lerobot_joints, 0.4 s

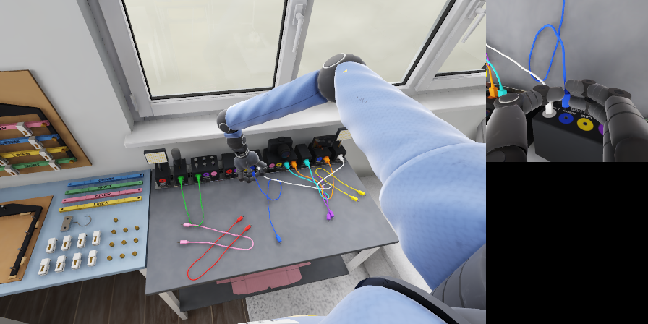R joints 81 23 -122 75 -70 -6 62, 785 -242 56, -8 -34 -94, 9 93 -35, 3, tips 0 -16 159, 15 6 160, -15 13 160. Torso joints 891. Base. Head -16 49. Camera 134 40 960, 63 -21 -75, -28 -96 4
{"j1.pos": 80.5, "j2.pos": 22.8, "j3.pos": -122.4, "j4.pos": 74.9, "j5.pos": -70.4, "j6.pos": -6.4, "j7.pos": 61.7, "grip.pos": 2, "thumb_x.pos": 0.0, "thumb_y.pos": -15.8, "thumb_z.pos": 159.1, "index_x.pos": 15.2, "index_y.pos": 5.5, "index_z.pos": 159.9, "middle_x.pos": -15.2, "middle_y.pos": 13.4, "middle_z.pos": 160.2, "t1.pos": 891.5, "forward.pos": 0.0, "left.pos": 0.0, "turn_left.pos": 0.0, "pan.pos": -16.3, "tilt.pos": 48.8}

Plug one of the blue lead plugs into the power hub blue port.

{"j1.pos": 80.1, "j2.pos": 21.7, "j3.pos": -122.5, "j4.pos": 71.7, "j5.pos": -70.1, "j6.pos": -5.5, "j7.pos": 59.2, "grip.pos": 0, "thumb_x.pos": 0.0, "thumb_y.pos": 3.3, "thumb_z.pos": 146.5, "index_x.pos": 15.2, "index_y.pos": -9.7, "index_z.pos": 150.3, "middle_x.pos": -15.2, "middle_y.pos": -2.9, "middle_z.pos": 151.1, "t1.pos": 891.5, "forward.pos": 0.0, "left.pos": 0.0, "turn_left.pos": 0.0, "pan.pos": -16.3, "tilt.pos": 48.8}
